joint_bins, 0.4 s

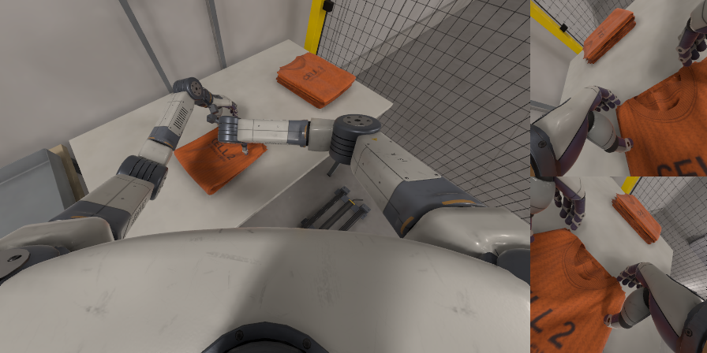R joints 66 0 -94 76 33 -96 115, 554 51 877, 0 0 -100, 82 -57 1, 72, tips 15 4 124, 21 90 125, 4 91 126, -12 91 121, -27 91 109. L joints 45 17 -27 59 52 -65 -36, 692 167 878, 0 0 -100, -70 71 0, 72, tips 14 -3 124, 21 -90 125, 4 -91 125, -12 -91 121, -27 -92 108. Torso joints 771. Base. Head 0 63. Camera 113 0 1462, 45 0 -89, 0 -100 0

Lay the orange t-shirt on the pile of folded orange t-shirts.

125 127 126 124 125 132 128 192 128 128 128 128 128 128 128 128 128 128 128 128 128 128 128 127 127 128 124 128 132 125 192 128 128 128 128 128 128 128 128 128 128 128 128 128 128 128 128 128 128 128 128 128
